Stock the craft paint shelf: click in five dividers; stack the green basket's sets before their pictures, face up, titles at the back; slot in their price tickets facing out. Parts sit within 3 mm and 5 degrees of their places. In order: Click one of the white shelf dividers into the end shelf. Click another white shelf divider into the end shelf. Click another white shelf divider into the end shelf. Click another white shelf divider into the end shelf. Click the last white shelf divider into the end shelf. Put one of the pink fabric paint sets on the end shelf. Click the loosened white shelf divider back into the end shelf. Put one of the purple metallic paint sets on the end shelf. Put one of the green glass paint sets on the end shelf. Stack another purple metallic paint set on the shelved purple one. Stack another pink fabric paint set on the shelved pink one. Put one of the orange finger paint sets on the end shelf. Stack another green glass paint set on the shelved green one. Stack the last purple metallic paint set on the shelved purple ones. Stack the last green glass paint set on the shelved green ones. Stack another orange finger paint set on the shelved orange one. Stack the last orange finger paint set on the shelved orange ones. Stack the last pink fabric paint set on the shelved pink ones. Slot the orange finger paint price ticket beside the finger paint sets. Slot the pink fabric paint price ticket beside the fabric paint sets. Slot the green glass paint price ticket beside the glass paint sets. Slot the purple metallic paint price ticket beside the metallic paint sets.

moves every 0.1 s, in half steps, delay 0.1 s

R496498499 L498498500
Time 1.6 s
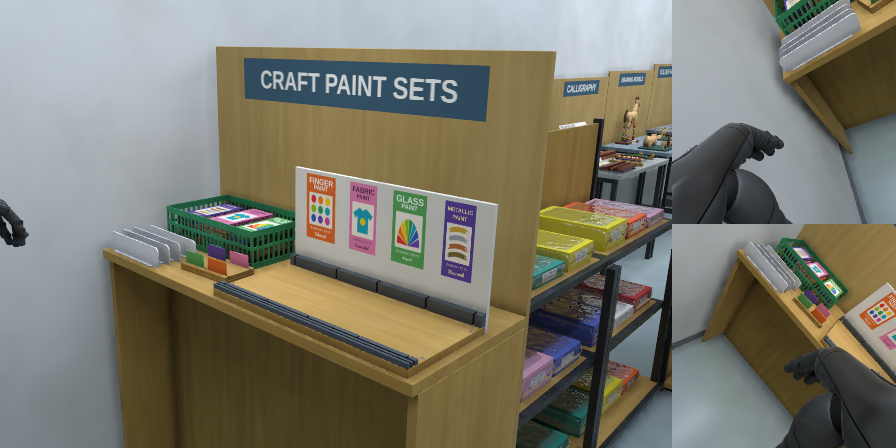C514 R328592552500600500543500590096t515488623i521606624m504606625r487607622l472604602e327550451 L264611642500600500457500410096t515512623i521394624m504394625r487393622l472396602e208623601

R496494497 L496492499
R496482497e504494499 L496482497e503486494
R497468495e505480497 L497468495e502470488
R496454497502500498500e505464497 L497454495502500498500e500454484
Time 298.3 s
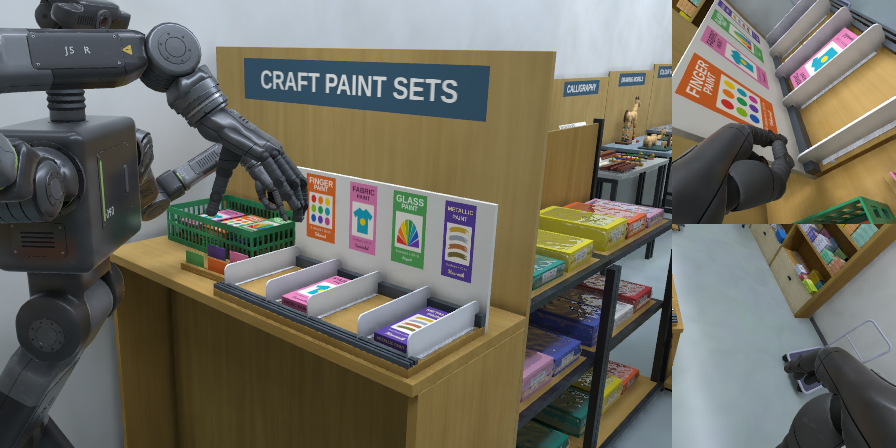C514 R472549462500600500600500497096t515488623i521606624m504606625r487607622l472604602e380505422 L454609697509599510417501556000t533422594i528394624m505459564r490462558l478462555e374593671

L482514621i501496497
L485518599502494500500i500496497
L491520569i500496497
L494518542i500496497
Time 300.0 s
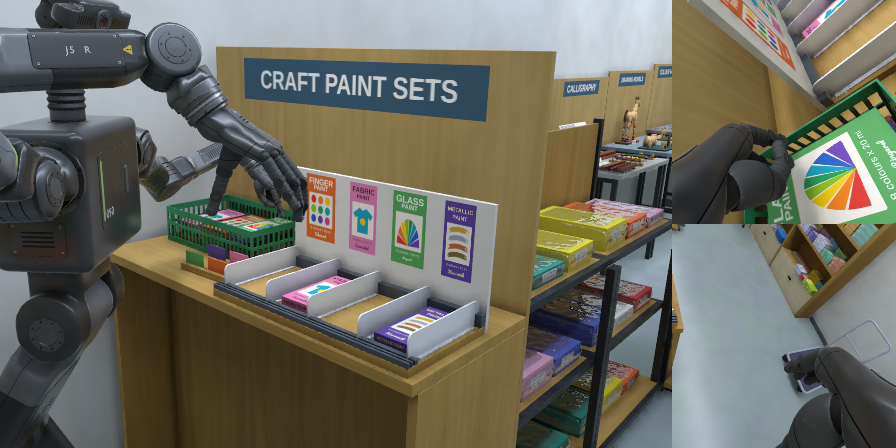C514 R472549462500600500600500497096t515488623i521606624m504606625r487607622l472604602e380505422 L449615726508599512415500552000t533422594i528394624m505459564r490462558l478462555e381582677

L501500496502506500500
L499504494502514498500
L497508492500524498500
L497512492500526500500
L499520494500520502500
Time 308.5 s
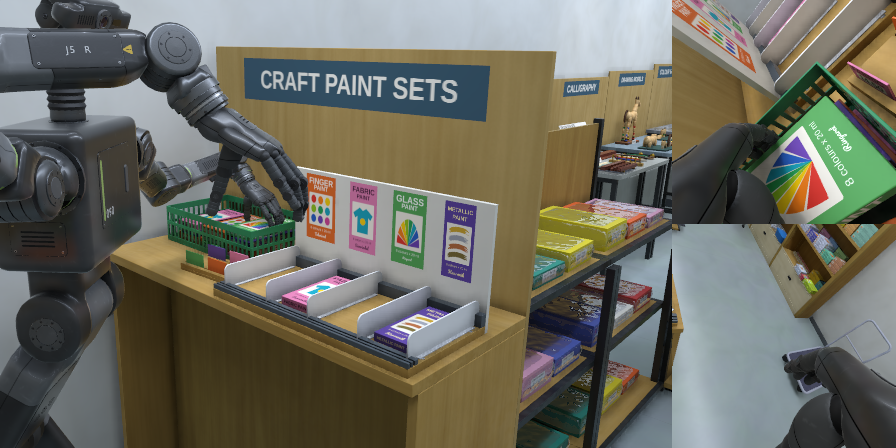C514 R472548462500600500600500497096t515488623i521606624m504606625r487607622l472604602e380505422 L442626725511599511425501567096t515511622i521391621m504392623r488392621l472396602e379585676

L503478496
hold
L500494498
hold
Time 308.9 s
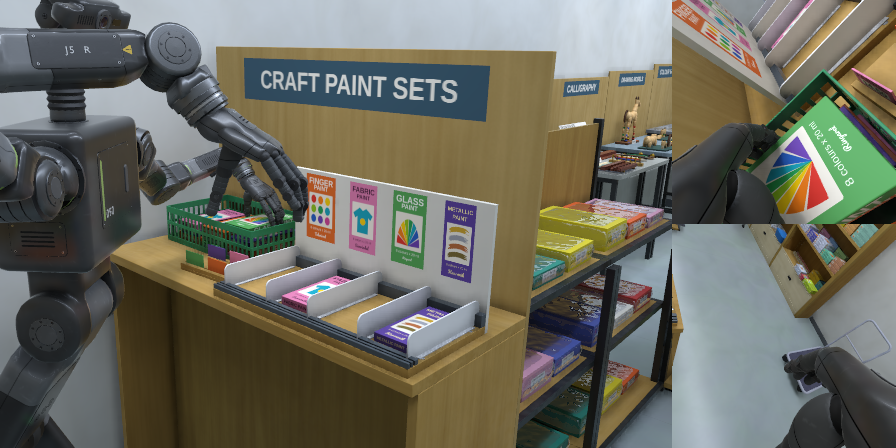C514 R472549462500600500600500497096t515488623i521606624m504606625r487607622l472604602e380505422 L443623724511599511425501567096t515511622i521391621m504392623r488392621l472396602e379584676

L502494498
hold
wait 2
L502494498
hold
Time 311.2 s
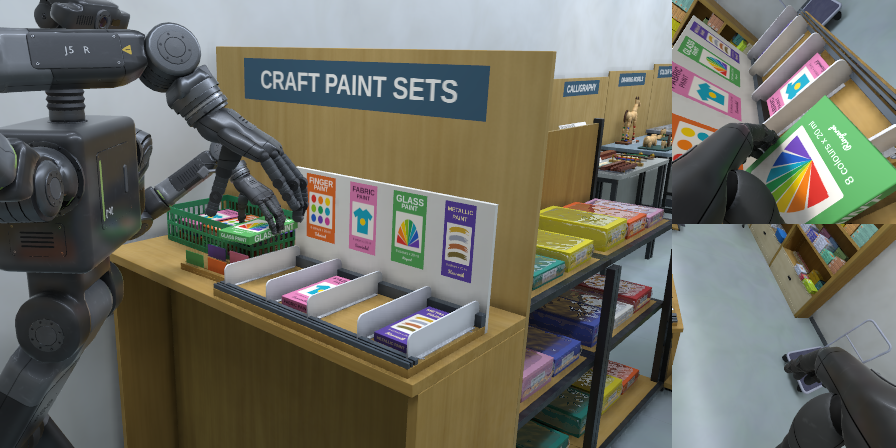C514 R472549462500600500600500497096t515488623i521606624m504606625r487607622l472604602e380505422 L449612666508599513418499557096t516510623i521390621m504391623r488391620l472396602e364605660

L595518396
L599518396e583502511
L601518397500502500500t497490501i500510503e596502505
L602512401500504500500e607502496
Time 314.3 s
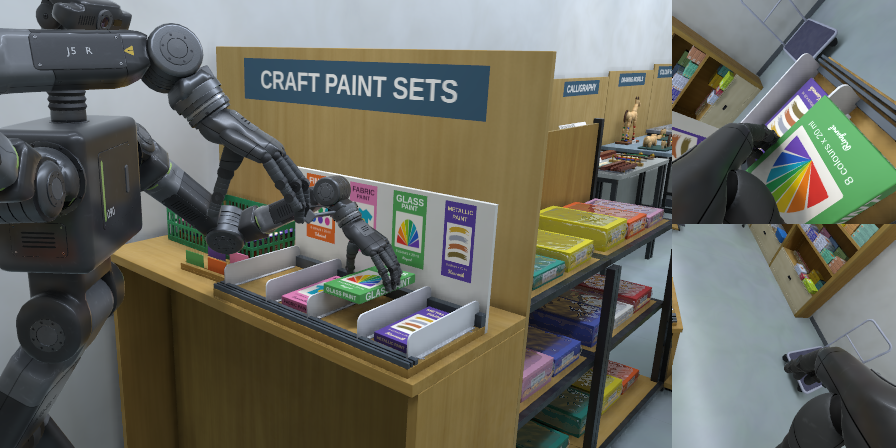C514 R472549462500600500600500497096t515488623i521606624m504606625r487607622l472604602e380505422 L519624599511599511427501569096t515510623i521391621m505391624r488391621l472396602e432606638

L498530502
L498530500
L498532500
L498536500
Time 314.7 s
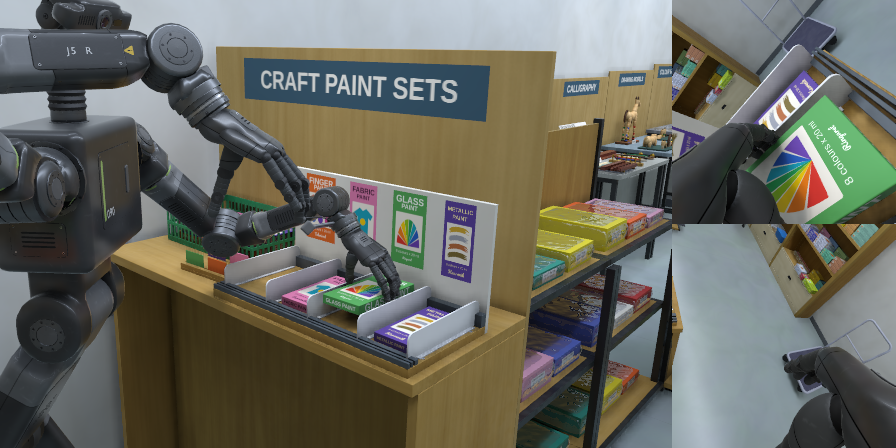C514 R472549462500600500600500497096t515488623i521606624m504606625r487607622l472604602e380505422 L519631599511599511427501569096t515510623i521391621m505391624r488391621l472396602e429608637

L498538502500500498500
L498538502
L498526500
L500514500t498490501r500507502
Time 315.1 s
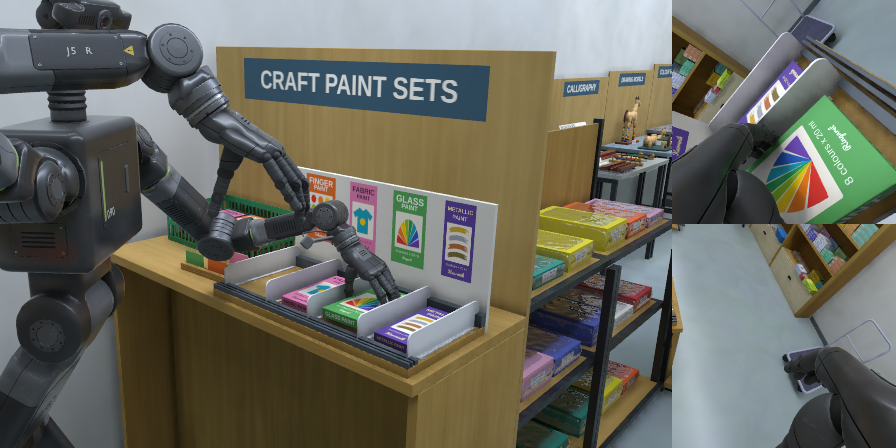C514 R472549462500600500600500497096t515488623i521606624m504606625r487607622l472604602e380505422 L519638599512599511427501569096t515510623i521391621m505391624r488391621l472396602e427610637

hold
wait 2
Lt499495501i500506502m500504501r500503501
Lt499500500i500500501m500500501r500499500
Lt500501500i500499499m500499499r500499499l500499499
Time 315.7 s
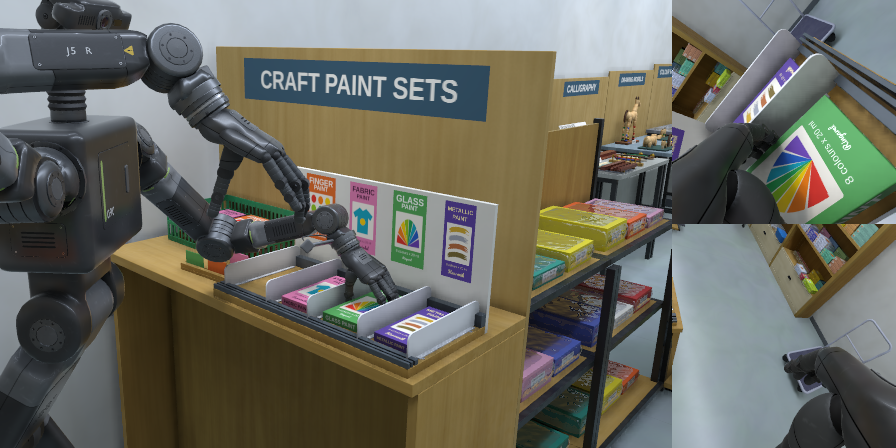C514 R472549462500600500600500497096t515488623i521606624m504606625r487607622l472604602e380505422 L519640599512599511427501569096t516511623i521390621m505391624r488391621l472396602e426611636

Lt500501500i500499499m500498499r500498499l500498499
Lt500501500i500498498m500498498r500498498l500496498
Lt500501500i500497498m500497498r500497498l500497498
Lt499507496i500493495m500493495r500496497l500496497
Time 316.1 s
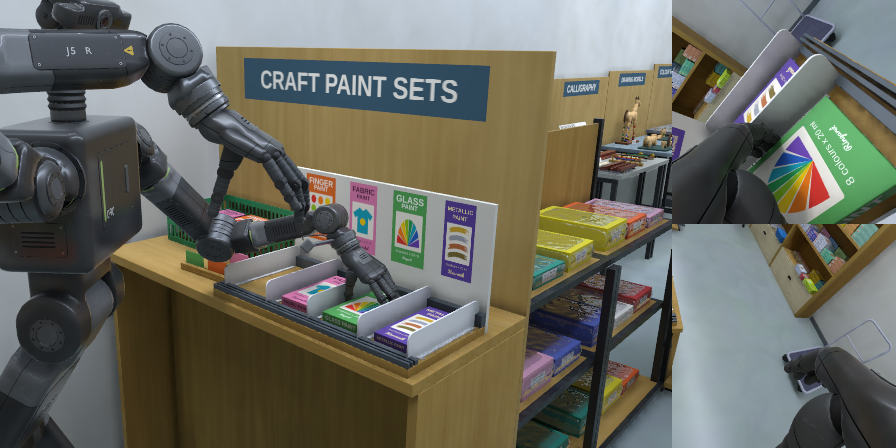C514 R472549462500600500600500497096t515488623i521606624m504606625r487607622l472604602e380505422 L519640599512599511427501569096t516513623i521388620m505389623r488389619l472395602e426611636

Lt499509495m500492495r500498499l500496497
Lt499510494i500496498m499491495
L498496502t499507497m499493498l499495497
L498492502497502495500i500502502m499494499
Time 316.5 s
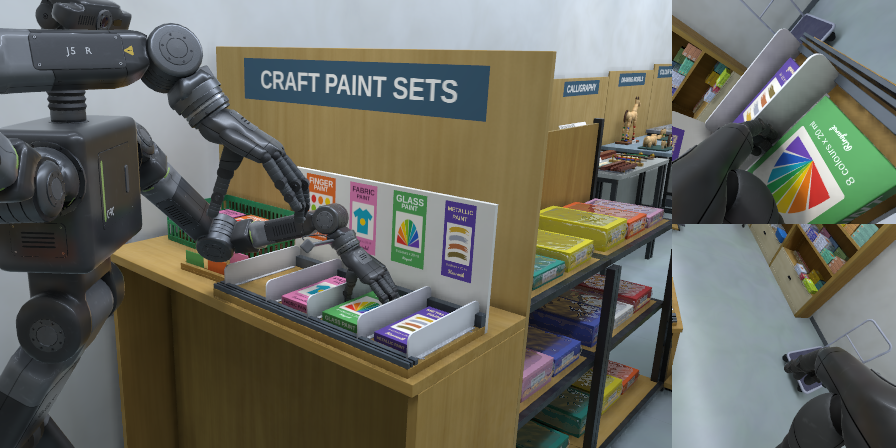C514 R472549462500600500600500497096t515488623i521606624m504606625r487607622l472604602e380505422 L519640599512599511427501568096t516513621i521382616m504389620r488386618l473394601e426611636

L498488502495502493500t500510496i500503503m500495499
L496482501493502493500i500504503
L496478501493502493500i500505503
L495468503495502493500t500501500i500501500m500497500r500503502l500502501
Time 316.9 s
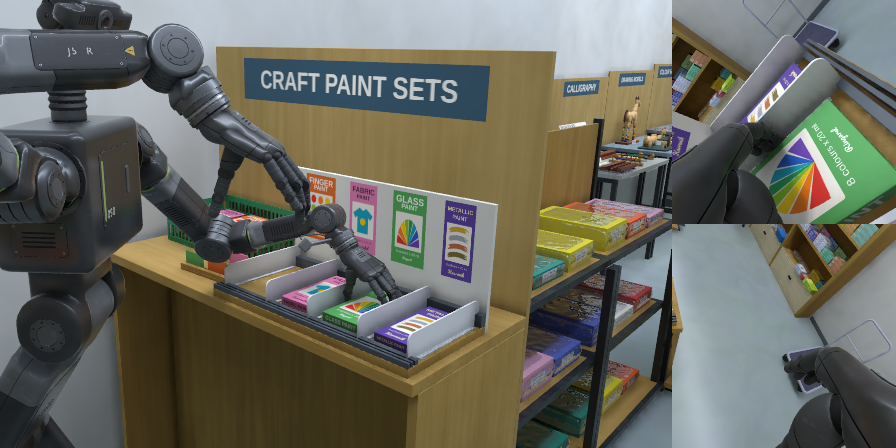C514 R472549462500600500600500497096t515488623i521606624m504606625r487607622l472604602e380505422 L519638599515599508428506569096t516513621i521385619m504389621r488386618l472390599e425611637

L495456503t499496501i500502500m500498500r500501500l500499499
L495438503t499492502i500503500m499500500r500499500e514488502
L498426502t499508497i500501501m500499500r500498499l500498499
L500424500t500510497l500498499
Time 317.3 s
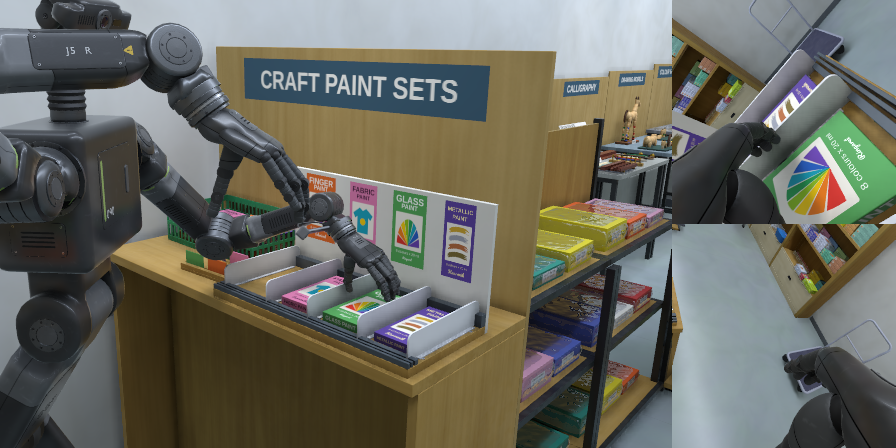C514 R472549462500600500600500497096t515488623i521606624m504606625r487607622l472604602e380505422 L518629599518598506429509569096t515508623i521389619m504388621r488387618l473392600e425610639

L500436502t500510497i500499501l499498498
L500456502
L498478502l499497498
Ll499497498
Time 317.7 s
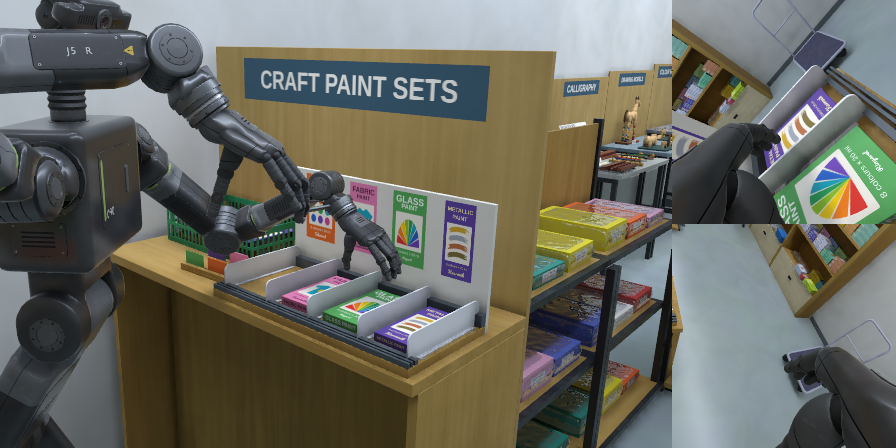C514 R472549462500600500600500497096t515488623i521606624m504606625r487607622l472604602e380505422 L518618599518598506429509569096t515519619i521387620m504387621r488386618l472392600e429606639

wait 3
L500500500
hold
L500500500
hold
hold
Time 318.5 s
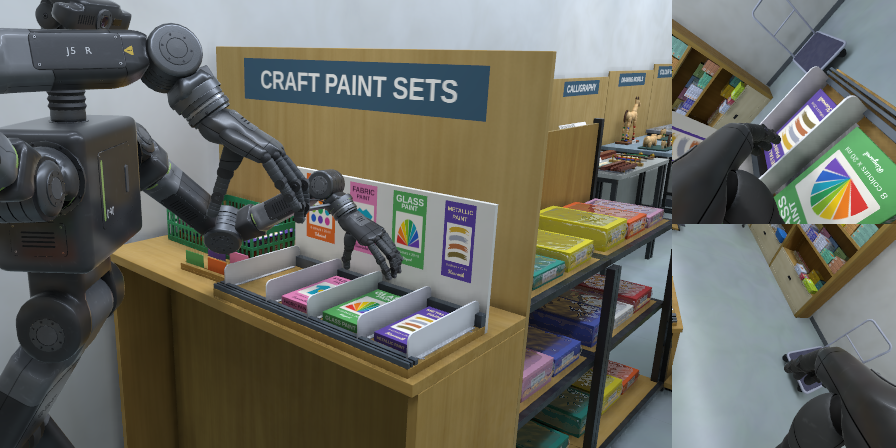C514 R472549462500600500600500497096t515488623i521606624m504606625r487607622l472604602e380505422 L518618599518598506429509570096t515519619i521388621m504387621r488386618l471389598e430606639

L495492503
L490486511
L474480527500498502500
L456482544502496502500
L432482567502494502500
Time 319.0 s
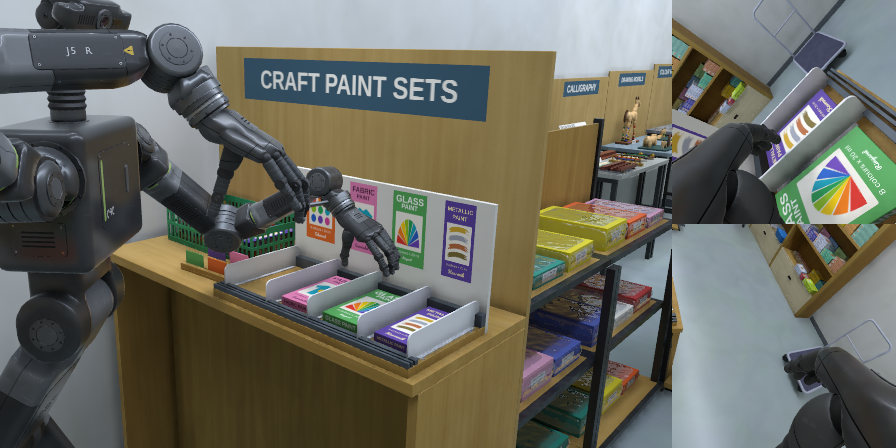C514 R472549461500600500600500497096t515488623i521606624m504606625r487607622l472604602e380505422 L516616601517598506428508569096t515519619i521388621m504387621r488386618l471389598e429606641

L414486585502494502500
L404490596502494502500
L402492598504494503500e400492565
L404492598504494503500e397488559
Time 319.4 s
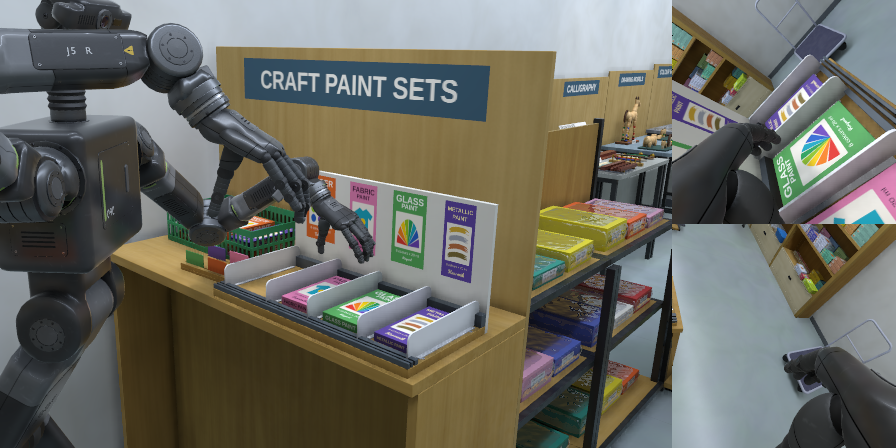C514 R472549462500600500600500497096t515488623i521606624m504606625r487607622l472604602e380505422 L501613616516598508425507566096t515519619i521388621m504387621r488386618l471389598e414605654

L404490598501494504500e394484550
L406486600e394484540
L407480602500496502500e400488523
L407478602502496502500e410496510
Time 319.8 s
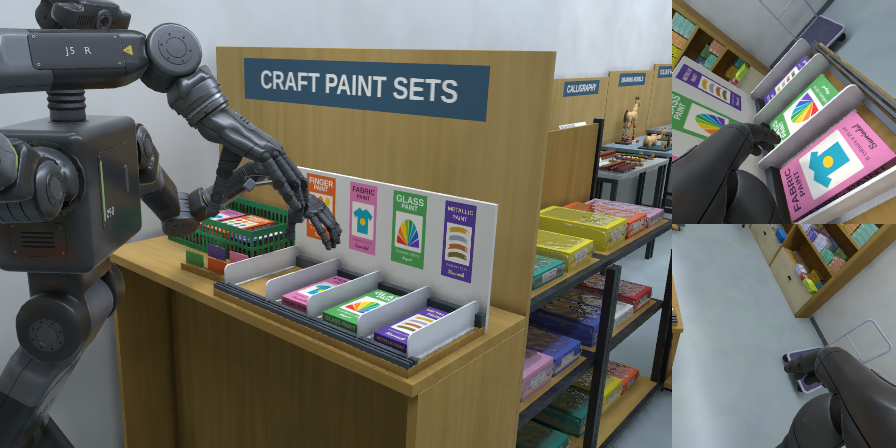C514 R472549462500600500600500497096t515488623i521606624m504606625r487607622l472604602e380505422 L481611636515598510423505564096t515519619i521388621m504387621r488386618l471389598e393603664

L407478602502494502500
L409480603499496504500
L411478603499496504500
L420482610499496504500
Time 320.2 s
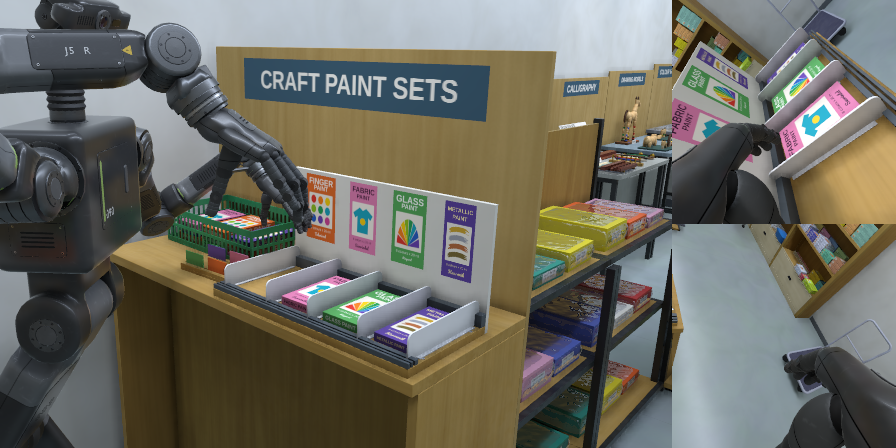C514 R472549462500600500600500497096t515488623i521606624m504606625r487607622l472604602e380505422 L463607656514598510421505561096t515519619i521388621m504387621r488386618l471389598e376603664

L434490614502494502500
L453500621501494504500
L470508629501494504500
L486514635501494504500
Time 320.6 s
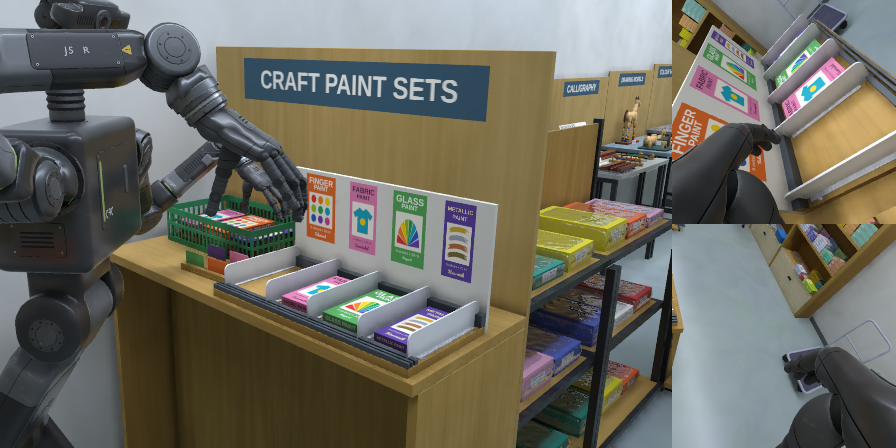C514 R472549462500600500600500497096t515488623i521606624m504606625r487607622l472604602e380505422 L449605678513599511419504559096t515519619i521388621m504387621r488386618l471389598e369601664

L493520638501492504500
L496522637502492502500
L497522629504492503500
L497524609504494503500
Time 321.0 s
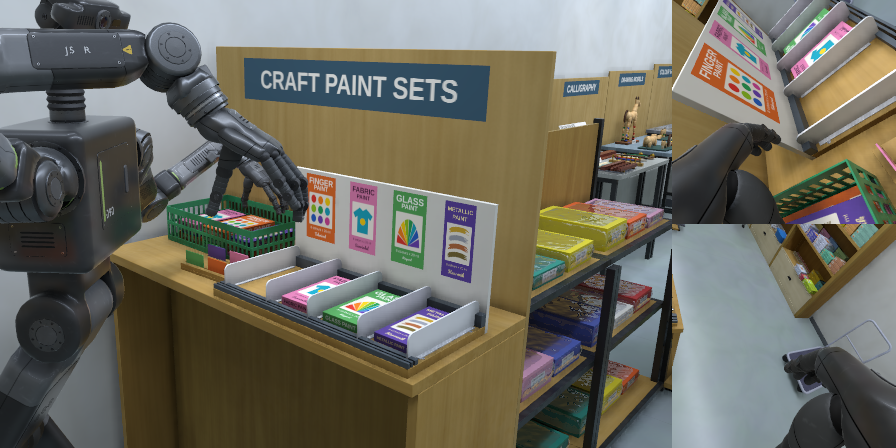C514 R472549462500600500600500497096t515488623i521606624m504606625r487607622l472604602e380505422 L446608705510599511417502555096t515519619i521388621m504387621r488386618l471389598e373594671

L499526583
L499524552502498502500
L500518526
L501510508502498500500
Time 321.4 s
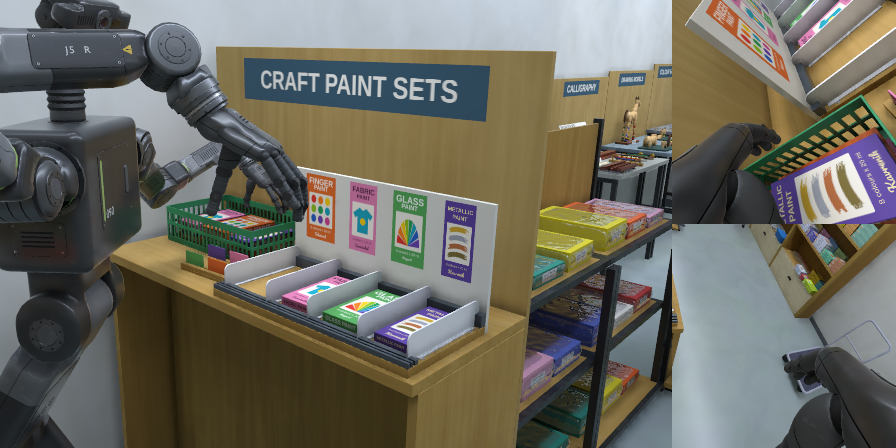C514 R472548462500600500600500497096t515488623i521606624m504606625r487607622l472604602e380505422 L446613723508599512415501553096t515519619i521388621m504387621r488386618l471389598e378586676

hold
hold
hold
hold
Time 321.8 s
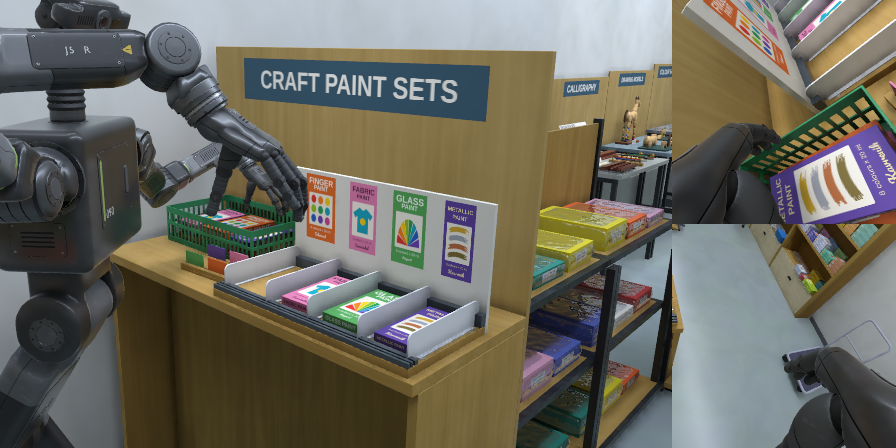C514 R472549462500600500600500497096t515488623i521606624m504606625r487607622l472604602e380505422 L445614724508599513415500552096t515519619i521388621m504387621r488386618l471389598e378586676

hold
L505498497
hold
L505496497
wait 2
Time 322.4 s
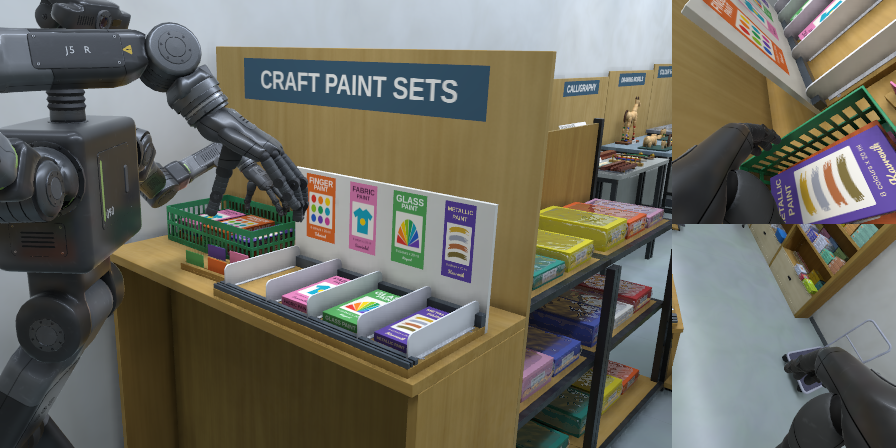C514 R472549462500600500600500497096t515488623i521606624m504606625r487607622l472604602e380505422 L446614724508599513415500552096t515519619i521388621m504387621r488386618l471389598e378586676

hold
Lm500501500
Lt500499501i498502501m500512502r500507502
Lt500496502i496504502m500544493r500537501l502519508
Lt501494503i495506503m501564467r501567478l505552504
Lt501493503i496506502m502552457r502563452l507569478
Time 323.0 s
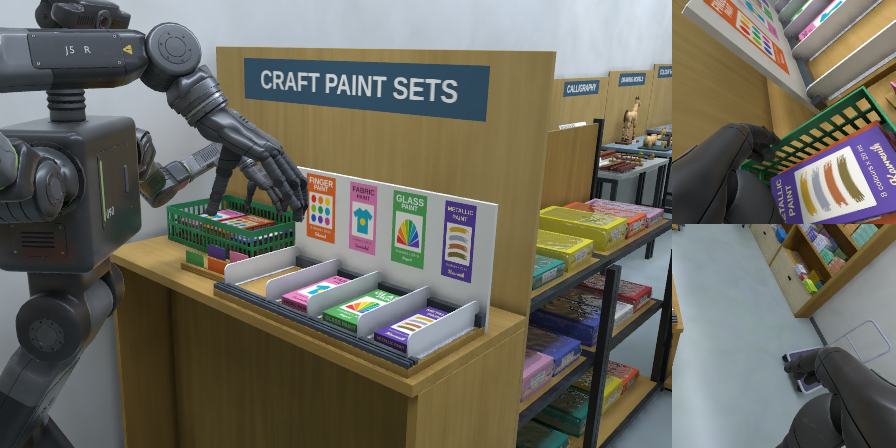C514 R472549462500600500600500497096t515488623i521606624m504606625r487607622l472604602e380505422 L446614724508599513415500552096t515517621i518390622m504416620r488409621l473400604e378586676

Lt500496502m502526465r500536453l505550457
Li499501501r500508471l502521460
Lm500502493r501501489
Lm500501495r501500495l500500493
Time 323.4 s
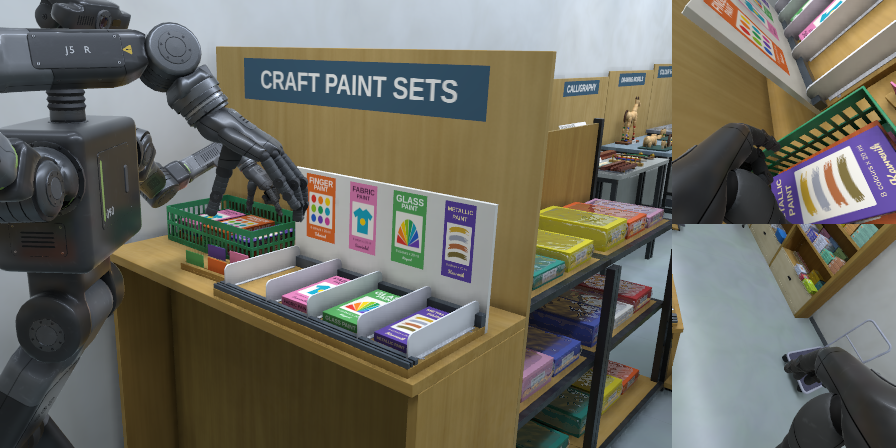C514 R472549462500600500600500497096t515488623i521606624m504606625r487607622l472604602e380505422 L446614724508599513415500552072t515512623i516395623m506456579r489460571l478461564e378586676

Lm500500496l500499497
Lr500500498l501500498
Ll501500499
L503498496500502500500
L501500494500508500500
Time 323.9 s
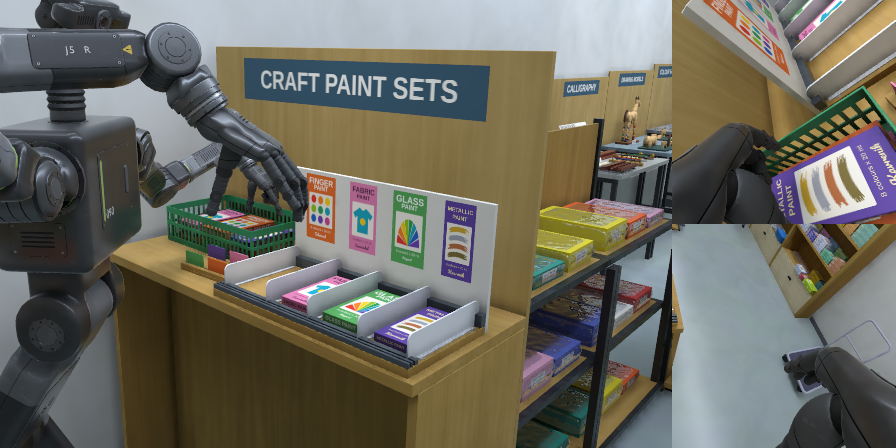C514 R472549462500600500600500497096t515488623i521606624m504606625r487607622l472604602e380505422 L446614724508599513415500552072t515512623i515394623m506456575r490460566l479461560e378586676

L499504492500516500500
L497510490500524500500
L498518488500528500500
L499540490500522500500
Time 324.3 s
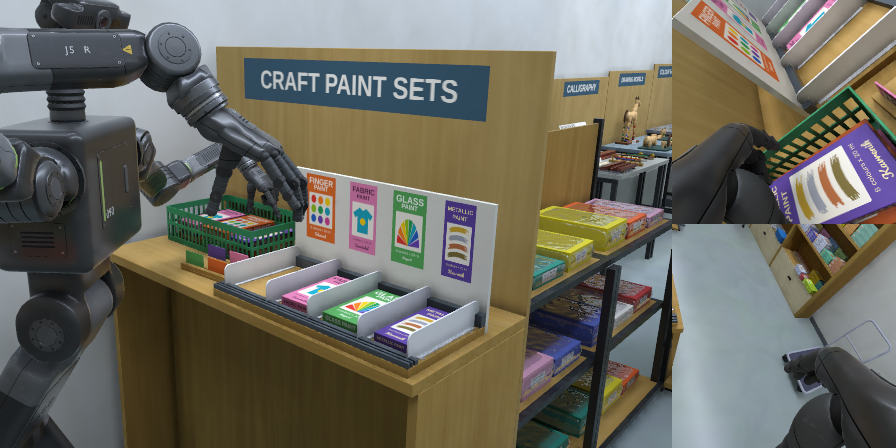C514 R472549462500600500600500497096t515488623i521606624m504606625r487607622l472604602e380505422 L445616722510599512422500562072t515512623i515394623m506456575r490460566l479461560e379585676

L501558492500514500500
L501560496
L502548498
L502536498
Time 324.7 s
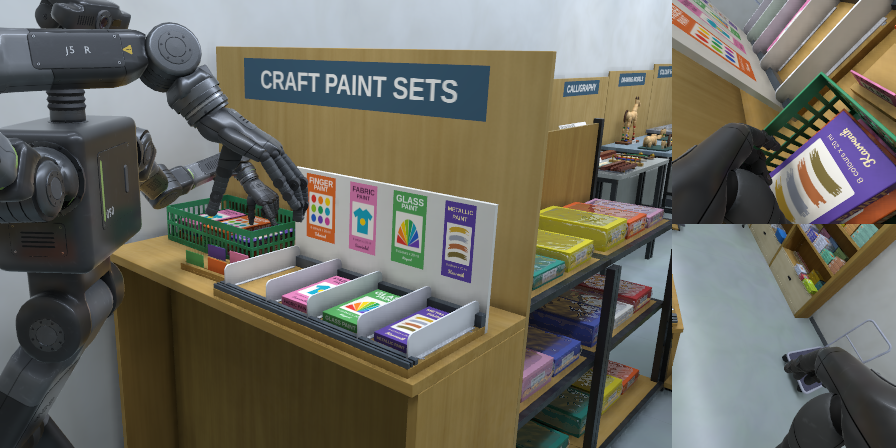C514 R472549462500600500600500497096t515488623i521606624m504606625r487607622l472604602e380505422 L445627721511599511428501569072t515512623i515394623m506456574r490460566l479461560e381587675

L502530498
L502520498
L502512498
L500506498
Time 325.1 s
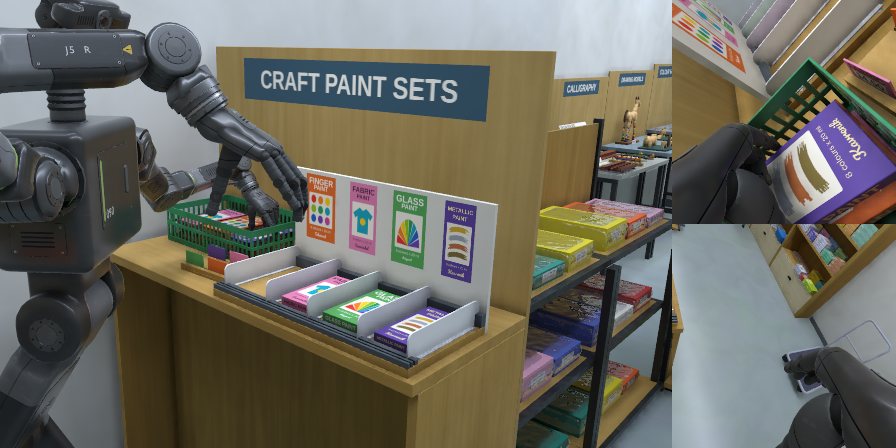C514 R472549462500600500600500497096t515488623i521606624m504606625r487607622l472604602e380505422 L445632722511599511427501569072t515512623i515394623m506456574r490460566l479461560e381589674

hold
hold
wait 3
Lt500499501i500506502
L502496498t500493501i500512502
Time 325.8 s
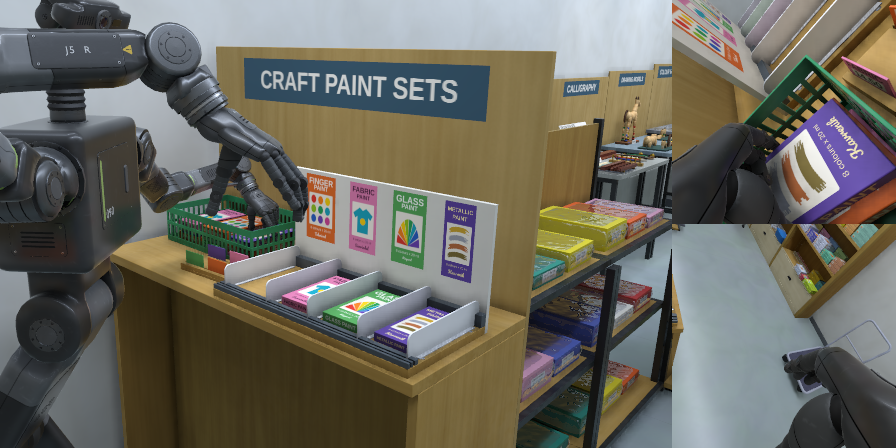C514 R472549462500600500600500497096t515488623i521606624m504606625r487607622l472604602e380505422 L445633722511599511427501569072t515512623i515394623m506456574r490460566l479461560e381589674

Lt500488501
Lt500494502i500504501
Lt500493503i499506502m500500498r500499499l500500499
Lt501491504i500511503m500500497r500500497l501500497
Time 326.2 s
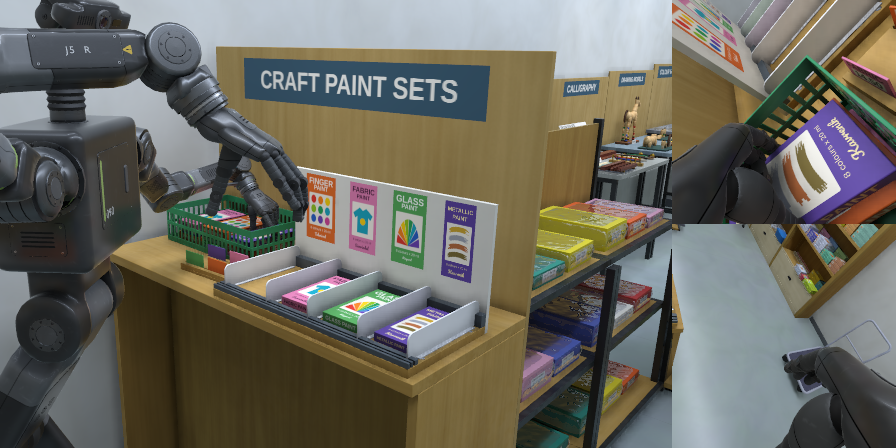C514 R472549462500600500600500497096t515488623i521606624m504606625r487607622l472604602e380505422 L445633722511599511427500569065t515508624i516401625m506456574r490460566l479461560e381589674

Lt500491502i500515502m500500497
Lt500490502m500500497r500500497
Lt500487503i501514502m500500497r500500497l500500497
L502498498t500485503m500500497
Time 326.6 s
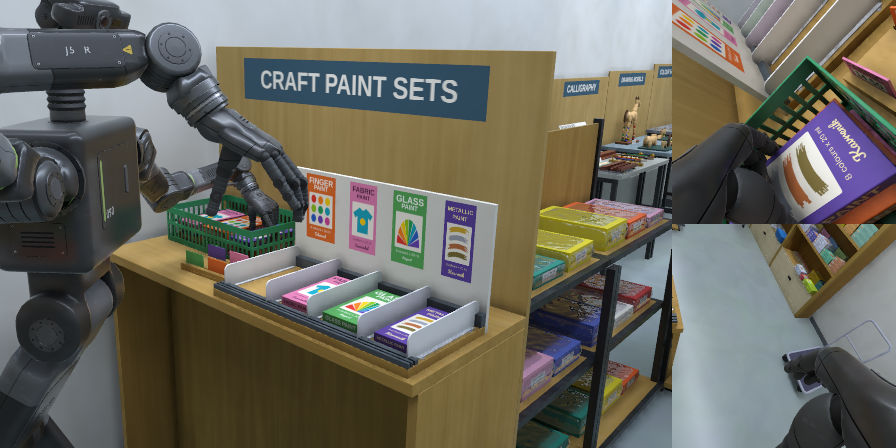C514 R472549462500600500600500497096t515488623i521606624m504606625r487607622l472604602e380505422 L445633721511599511427501569062t515508624i515405626m506456571r490460563l479461557e381589674

Lt500484503i501514501m500500497r500500497
Lt499484503i500516501m500500497r500499497l501499498
hold
L503494496m500500497r500499497l501499498
L502490498
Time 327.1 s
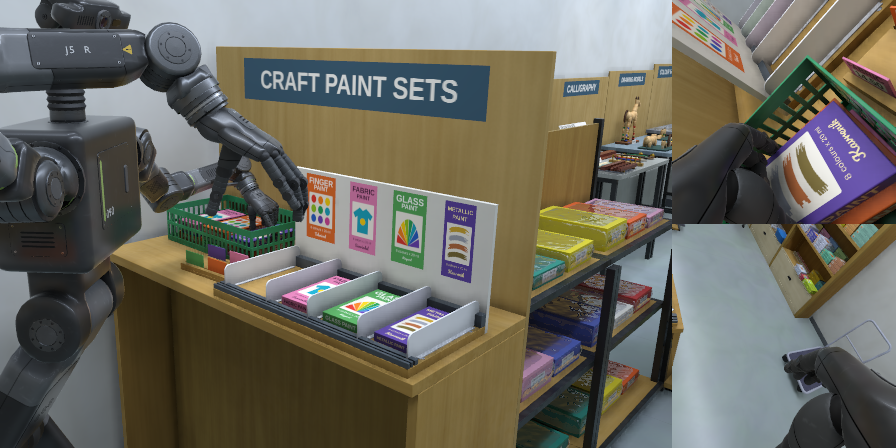C514 R472549462500600500600500497096t515488623i521606624m504606625r487607622l472604602e380505422 L445633722511599511427501569061t515507625i515405626m506456566r490460559l479460553e381589674

L500482498m500500497r500499498l500499498
L500476498
L503474496
L503476496m500499499r500499499l499499500
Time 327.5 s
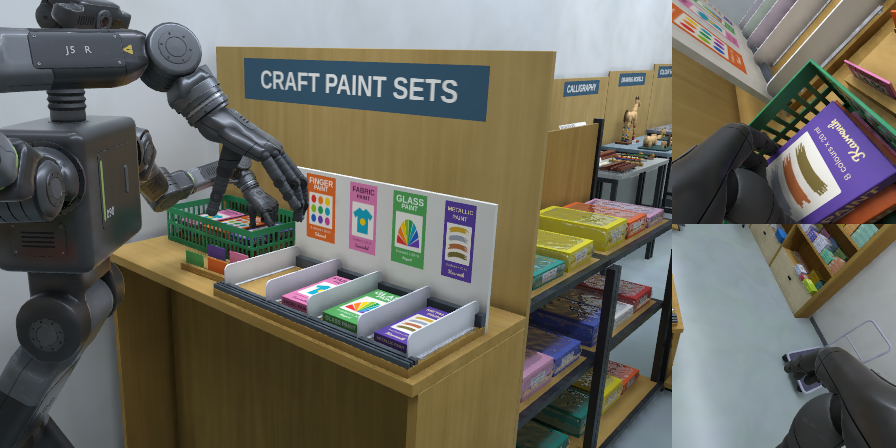C514 R472549462500600500600500497096t515488623i521606624m504606625r487607622l472604602e380505422 L445631722511599511427501569061t515507625i515405626m506456563r490459557l479459551e381589674

L502484498
hold
Lr499498499
hold
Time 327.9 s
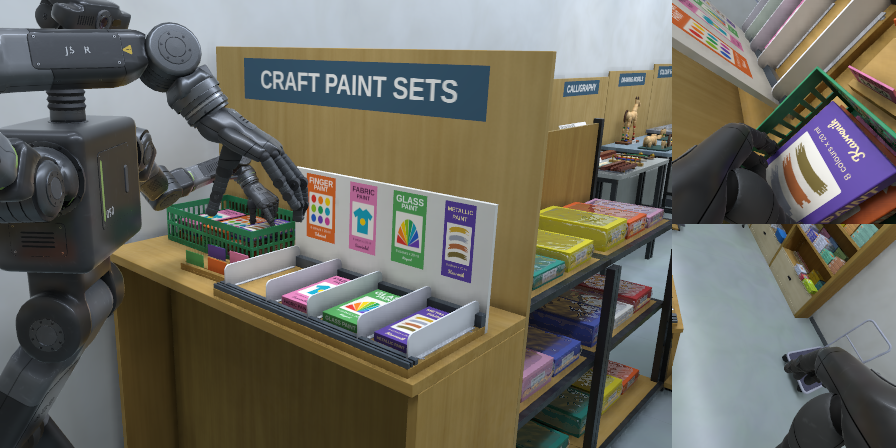C514 R472549462500600500600500497096t515488623i521606624m504606625r487607622l472604602e380505422 L445628722511599511427501569062t515507625i515405626m506455562r490458556l478458551e381588675

L501494496
L501486496
L500476498
L503454496
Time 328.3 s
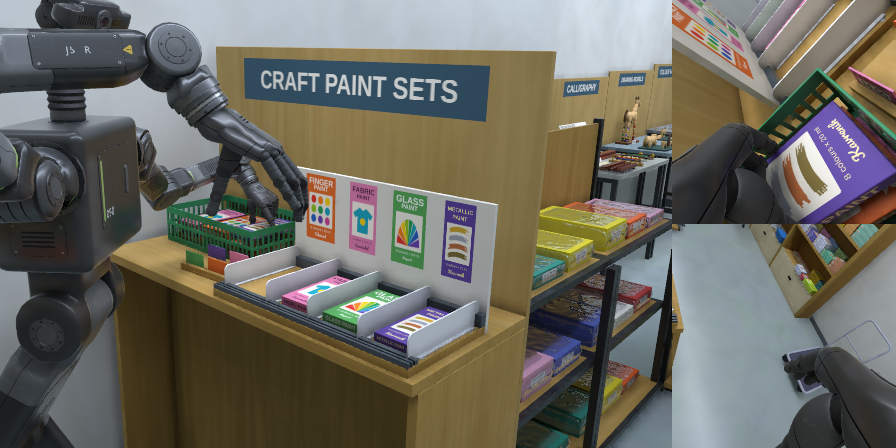C514 R472549462500600500600500497096t515488623i521606624m504606625r487607622l472604602e380505422 L445627721511599511427501569062t515507625i515405626m506455562r490457556l478458551e381588675

L503434492
L503424476
L500428454e476502497
L499450419500498500500
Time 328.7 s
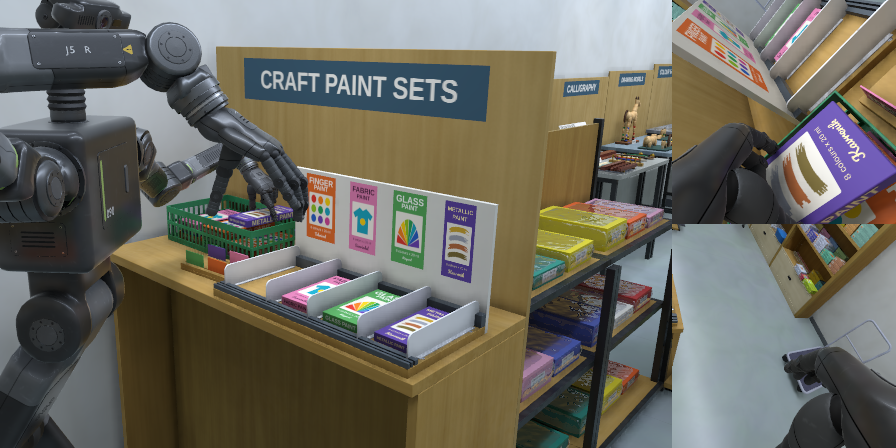C514 R472549462500600500600500497096t515488623i521606624m504606625r487607622l472604602e380505422 L445615719511599511427501569062t515507625i515405626m506455562r490457555l477458551e380585676

L500472393500494500500
L501490373500494500500
L501496363500494500500
L501502357500494498500
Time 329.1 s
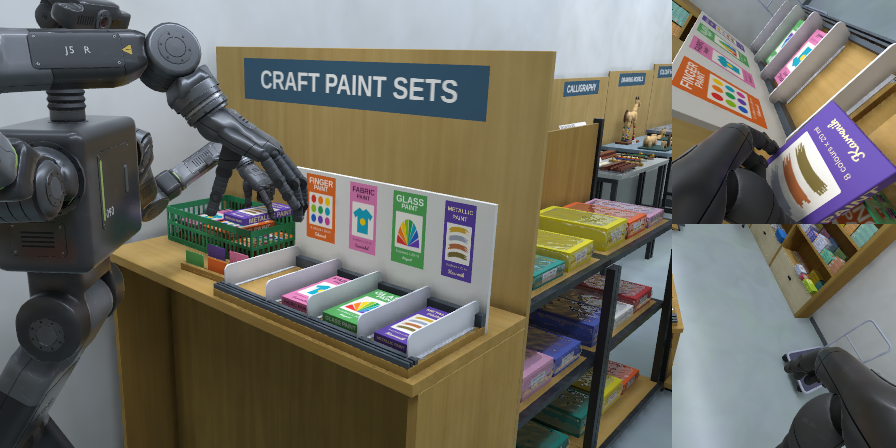C514 R472549462500600500600500497096t515488623i521606624m504606625r487607622l472604602e380505422 L445610698511599512425500566062t515507625i515405626m506455562r490457555l477458551e372594670

L505504359498494498500
L518502365498496500500
L536502372
L559502379
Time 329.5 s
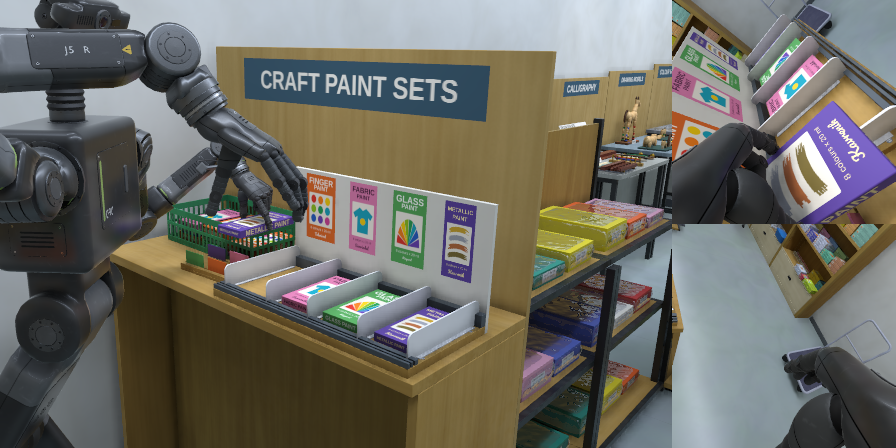C514 R472549462500600500600500497096t515488623i521606624m504606625r487607622l472604602e380505422 L447610671511599513423500563062t515507625i515405626m506455562r490457555l477458551e367605660

L580502390498502502500
L593500398498504502500
L602500401498504502500
L604500401498504502500
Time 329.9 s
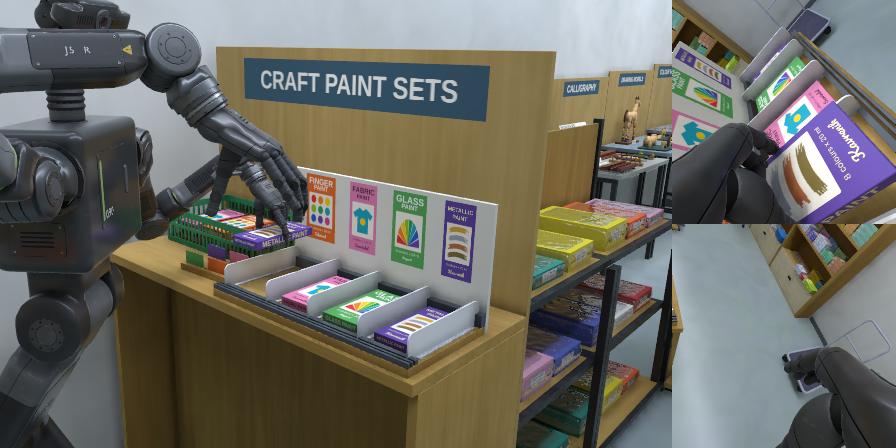C514 R472549462500600500600500497096t515488623i521606624m504606625r487607622l472604602e380505422 L462611649509599512424499565062t515507625i515405626m506455562r490457556l477458551e375605662

L604500403500504502500e610488505
L604500403500504500500e619496486
L606500401500504500500e624504466
L604502403498504500500e622508450
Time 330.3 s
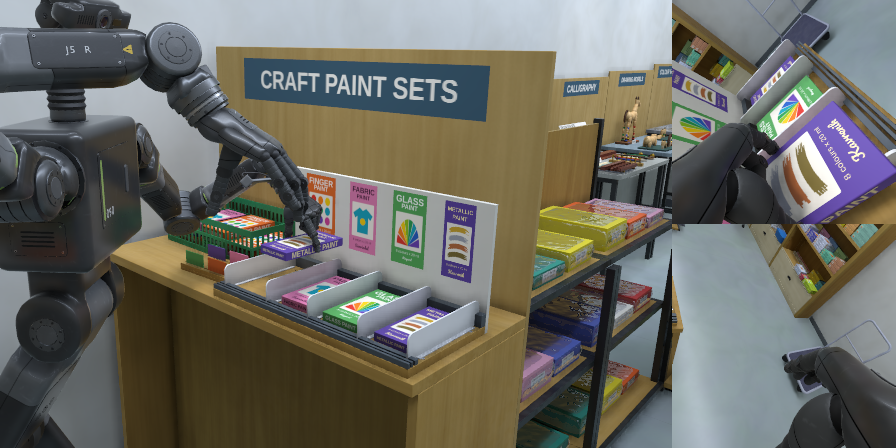C514 R472549462500600500600500497096t515488623i521606624m504606625r487607622l472604602e380504422 L482612629508599512425498567062t515507625i515405626m506455562r490457556l477458551e397602664

L606502403498504500500e618508435
L608506406e611506426
L607506408501502496500e602500421
L607510410
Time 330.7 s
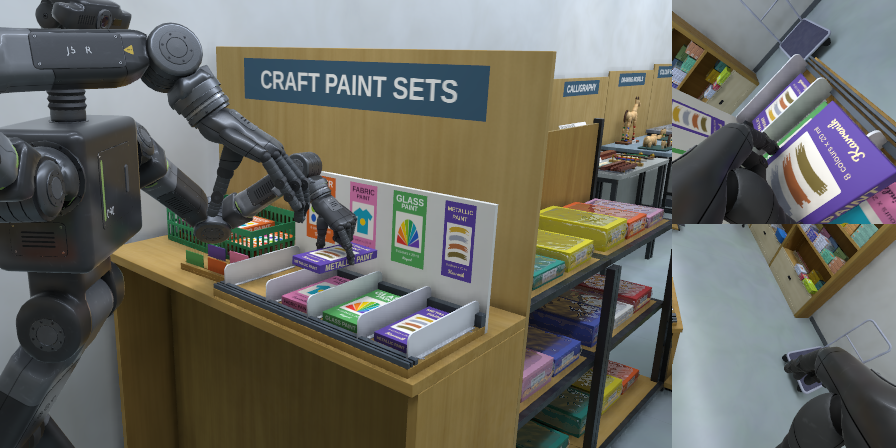C514 R472549462500600500600500497096t515488623i521606624m504606625r487607622l472604602e380504422 L502613610507599511427498568062t515507625i515405626m506455562r490457556l477458551e420603652

L609510410501500494500
L611510412
L609510412503500494500
L604512415
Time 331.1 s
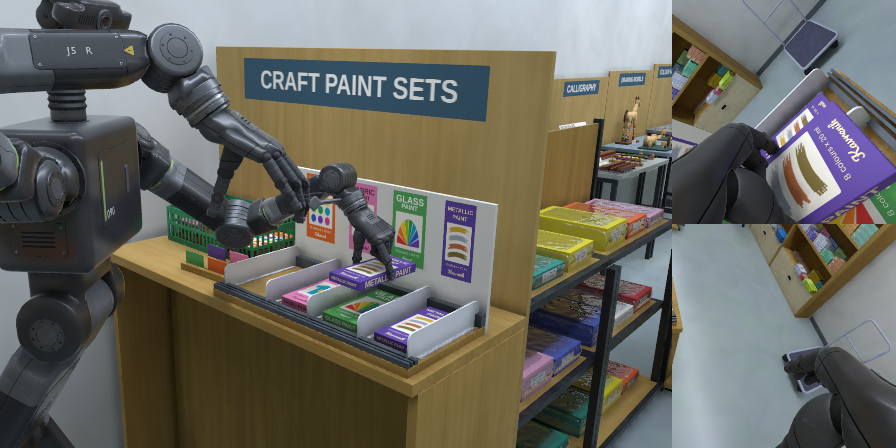C514 R472549462500600500600500497096t515488623i521606624m504606625r487607622l472604602e380505422 L524616592509599511427499568062t515507625i515405626m506455562r490457556l477458551e438601635

L598514418
L582516434501500496500
L561518450t500486503i501516502
L536518475501498496500
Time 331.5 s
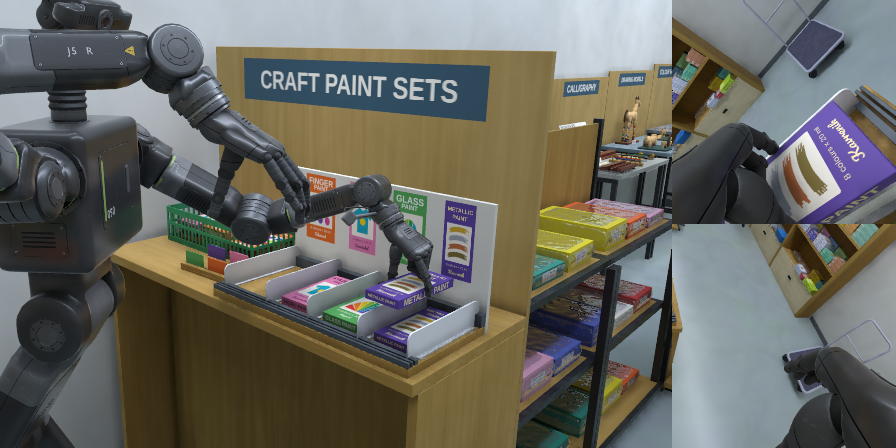C514 R473549461500600500600500497096t515488623i521606624m504606625r487607622l472604602e380505422 L542619577510599512427499568062t515507625i515405626m506455562r490457556l477458551e451593618

L517514490
L506508501
hold
hold
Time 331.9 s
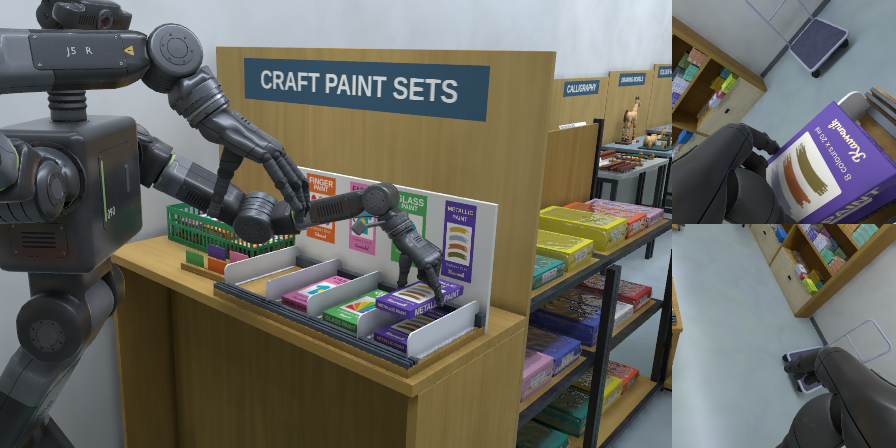C514 R472549462500600500600500497096t515488623i521606624m504606625r487607622l472604602e380505422 L546622574511599512426500568062t515507625i516404626m506455562r490457556l477458551e453591613

hold
hold
hold
L495496505
L493496507
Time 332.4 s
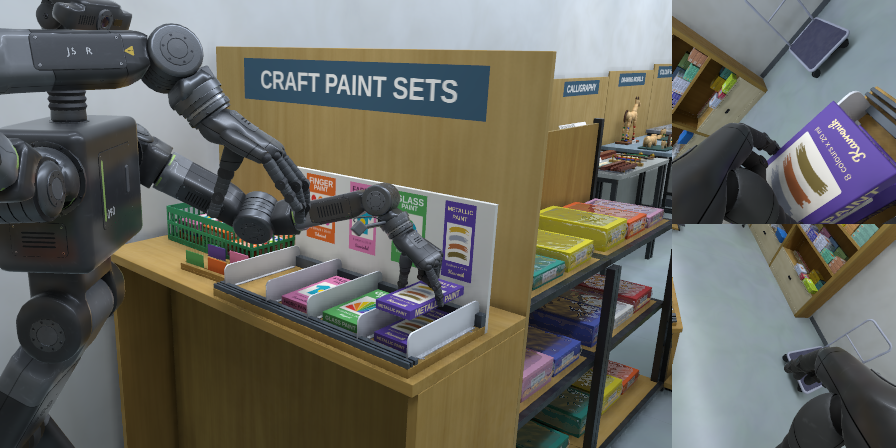C514 R472549461500600500600500497096t515488623i521606624m504606625r487607622l472604602e380505422 L546622574512599512426500568062t515507625i516405626m506455562r490457556l477458551e453591613

hold
hold
hold
L500502500
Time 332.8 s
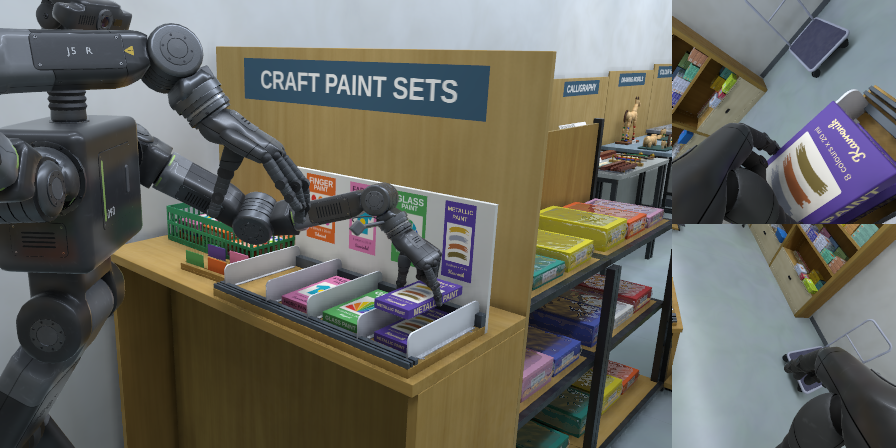C514 R472549462500600500600500497096t515488623i521606624m504606625r487607622l472604602e380505422 L545622575512599512426500568062t515507625i516405626m506455562r490457555l477458551e453592614

L500508498
L501516496
L500522498
L500526500
